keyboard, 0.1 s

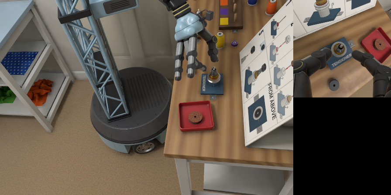R 100 661 683, 37 77 -51, -67 -16 -73, 42, tips 0 -34 176, 30 122 159, 0 31 178, -30 124 158. Camera 767, -13 76 63, 99 17 0

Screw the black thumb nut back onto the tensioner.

> a7 f5 w7 i3 q2 j3 x1 index 0 1 0
